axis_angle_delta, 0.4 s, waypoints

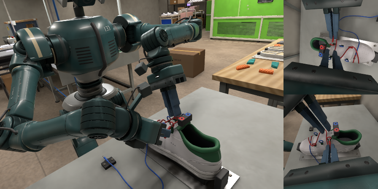R 543 -65 139, 2 79 -61, 99 8 14, 4. L 528 -6 169, 45 -15 -88, -89 4 -46, 12. Base. Camera 822 -339 447, -71 55 -44, 65 76 -11

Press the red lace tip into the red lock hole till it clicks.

right position: -0.2 1.2 0.5; rotation: 0.87 -0.17 -0.46 0.1; gripper: 0.0
left position: 0.7 -0.7 -1.2; rotation: -0.17 0.98 -0.11 0.8
base: 0.0 0.0 0.0
